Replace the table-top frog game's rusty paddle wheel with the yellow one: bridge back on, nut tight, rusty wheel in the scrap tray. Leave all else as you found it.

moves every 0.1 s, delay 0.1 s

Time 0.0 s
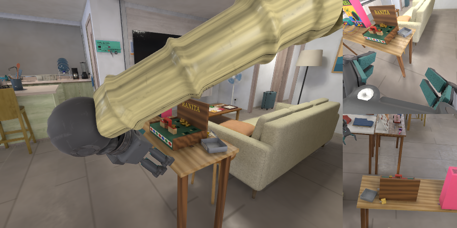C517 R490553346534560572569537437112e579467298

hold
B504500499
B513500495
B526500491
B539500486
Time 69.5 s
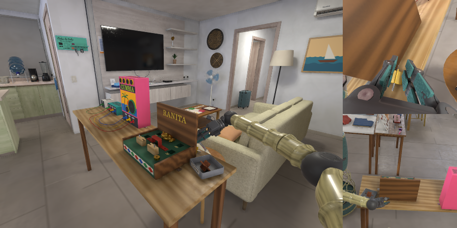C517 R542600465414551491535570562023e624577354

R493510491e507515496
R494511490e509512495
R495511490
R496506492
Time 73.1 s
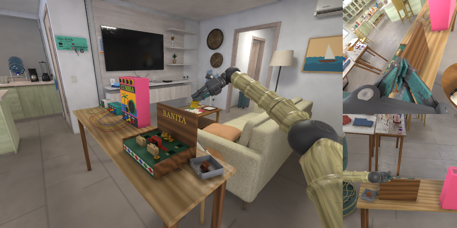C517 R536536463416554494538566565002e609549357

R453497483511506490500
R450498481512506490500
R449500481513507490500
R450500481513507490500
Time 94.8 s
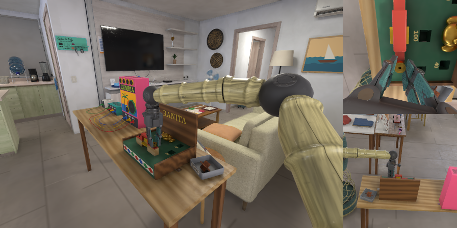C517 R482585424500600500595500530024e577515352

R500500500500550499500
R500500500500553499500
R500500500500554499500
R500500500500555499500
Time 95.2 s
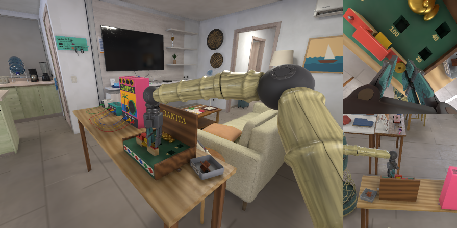C517 R482585424499600500590500456024e573510349

R500500500500556499500
R500500500500556499500
R500500500500555499500
R500499500499553499500
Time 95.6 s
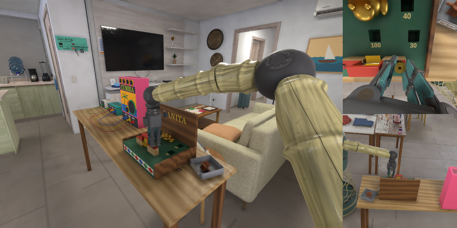C517 R482585424499600500529500404024e567502344

R500499500499534499500
R500499500500514499500
hold
hold
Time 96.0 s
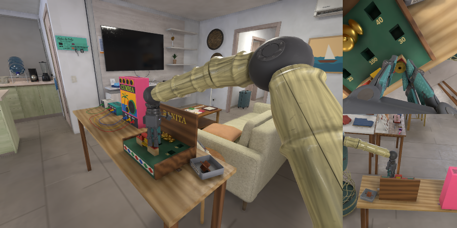C517 R482585424499600500478500402024e561497340

R500499500500498499510
R500499500500495499500
R500500500500484500500
R500500499500472500500
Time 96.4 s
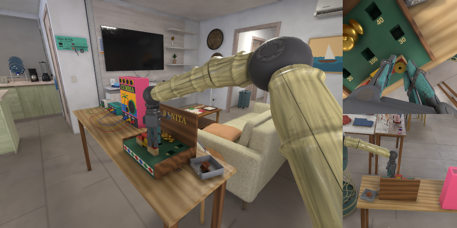C517 R482585424500600500481500402035e561497341

R500501499499460500500
R499500500499451500500
R500500500500447500500
R500500500500447501500
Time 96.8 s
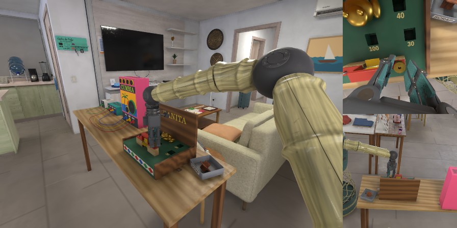C517 R482585424500600499536499407034e567503345

R500500499500447501500
R499500500500447500500
R500500500500447500500
R500500500499448500500
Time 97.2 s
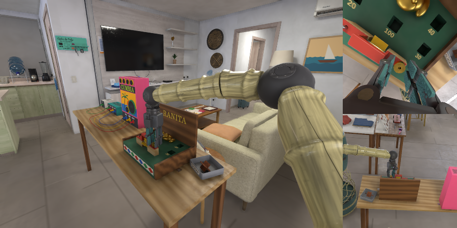C517 R482585424500600500592500460034e574511350

R500500500499447500500
R499501500500446501500
R499500500500446501500
R501500499500447500500
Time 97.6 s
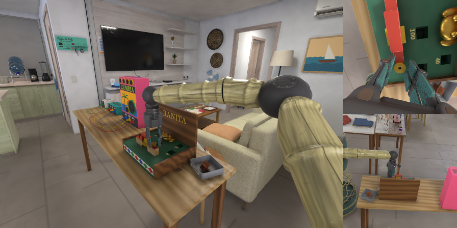C517 R482585424500600500593500537034e578518354

R499500500500447500500
R499501500499446500500
R500500500499447500500
R500500500500447501500
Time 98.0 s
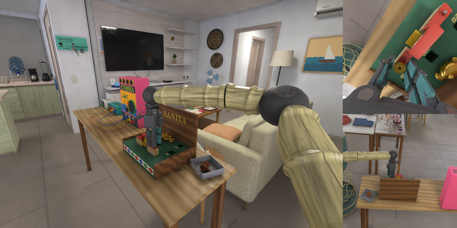C517 R482585424500600500538500592034e581525357

R500500499500447501500
R500500499500447500500
R500500500500447500500
R499500500500447500500
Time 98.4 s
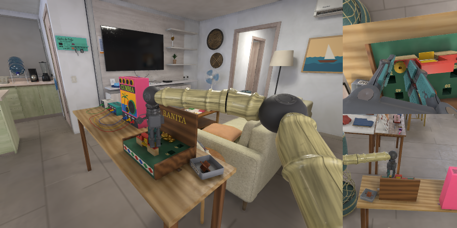C517 R482585424500600501461499592034e583531359

R500500500500447500500
R499501500499446500500
R500500500499446500500
R499500499500447500500
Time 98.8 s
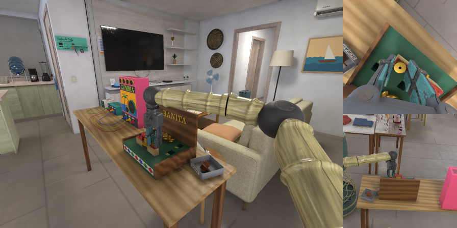C517 R482585425500600500407500537034e584537361

R499500499500447501500
R500500499500447500500
R500500500500447500500
R500500500500450500500
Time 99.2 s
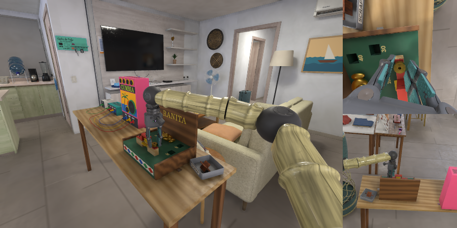C517 R482585424500600500408500461034e585541363

R500500500500469500500
R500500500500489500500
hold
hold
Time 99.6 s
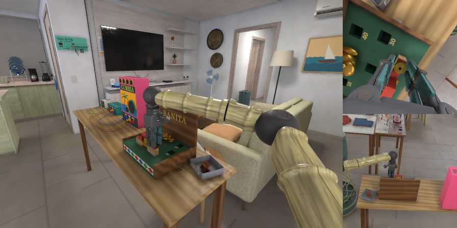C517 R482585424500600500437500422034e585544364

R500500500500500500485
hold
hold
hold
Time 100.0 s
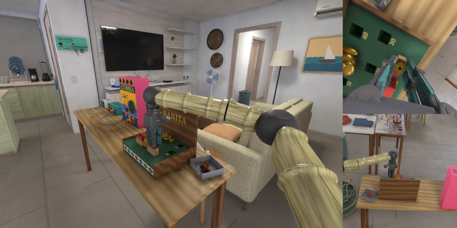C517 R482585424500600500437500422026e585544364

R500500500500504500500
R500500500500522500493
R500500500500541500500
R500500500500550499500
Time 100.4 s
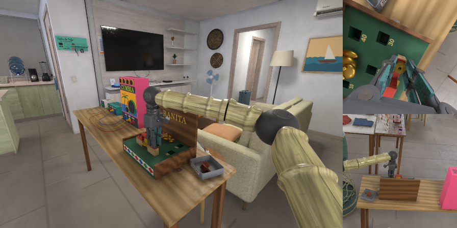C517 R482585424500600500427500432026e585543364

R500500500500553499500
R500500500500553499500
R500500500500553499500
R500500500500553499500
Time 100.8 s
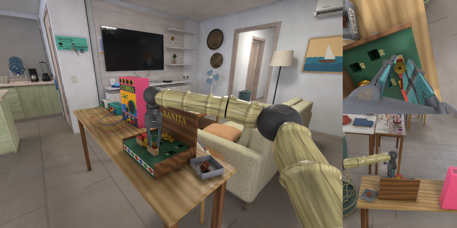C517 R482585424499600500400499501026e584539362

R500500500500552499500
R500500500500552499500
R500500500500552499500
R500500500500553499500
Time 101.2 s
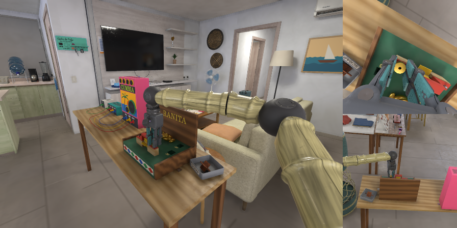C517 R482585424499600500429499571026e584533360

R500500500500552499500
R500500500500552499500
R500500500499552499500
R500500500499553499500
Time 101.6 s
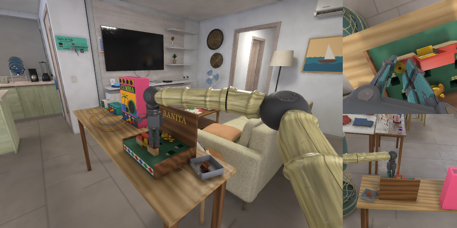C517 R482585424499600501499499600025e582527358

R500500500500553499500
R500500500500555499500
R500500500500556499500
R500500500500555499500
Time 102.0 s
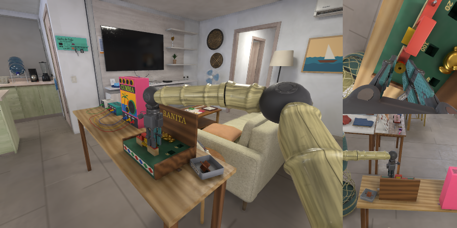C517 R482586424500600500572500570025e579521355

R500500500500554499500
R500500500500554499500
R500500500500555499500
R500500500500556499500
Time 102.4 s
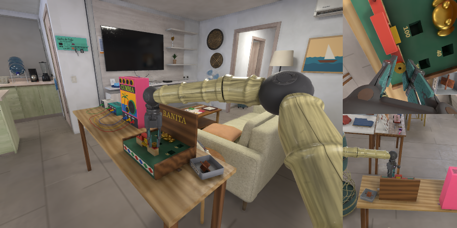C517 R482586424500600500600500496025e576514351

R500500500499555499500
R500500500499555499500
R500500500500555499500
R500500500500555498500
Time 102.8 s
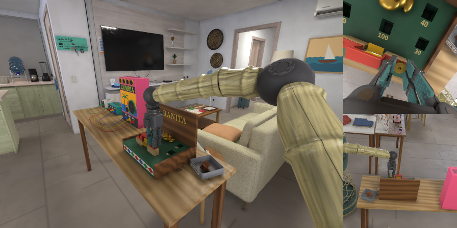C517 R482586424499600500565500424025e571506347

R500500500500555498500
R500500500500555499500
R500500500500555499500
R500500500500546499500
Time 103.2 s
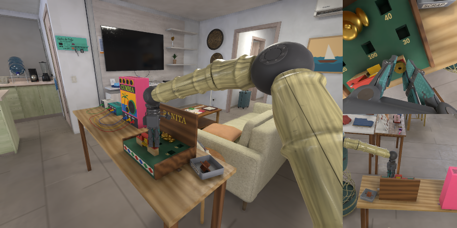C517 R482586425499600500489500401025e563499342

R500500500500526499500
hold
hold
R500500500500498500510
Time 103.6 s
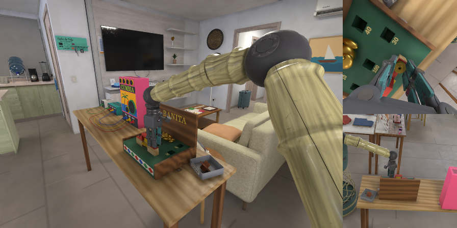C517 R482586424499600500448500415025e558495338

R500500500500495500509
R500500500500484499500
R499500499500472499500
R499500499499460500500
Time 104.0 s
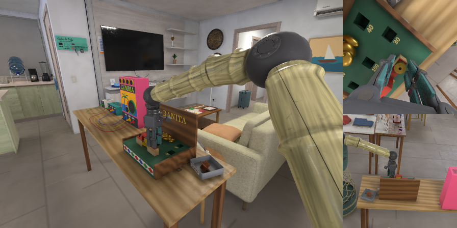C517 R482586425500600500458500409035e559496339

R500500500499452501500
R501500501500449501500
R500500500500448500500
R499500499500448500500
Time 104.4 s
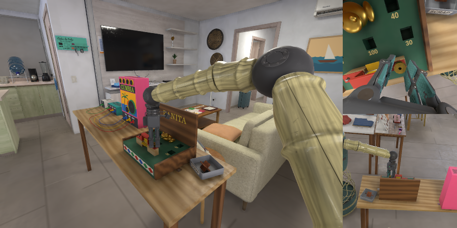C517 R482586424500600500523500403034e567502344

R499500500500448500500
R500500500500448500500
R500500499499447501500
R499500499499448501500
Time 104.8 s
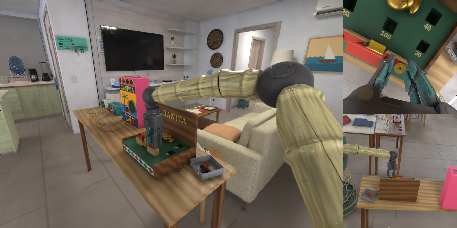C517 R482586424501600500585500448034e573510349

R500500500500448500500
R500500500500448500500
R500500500500448500500
R500500500500448501500
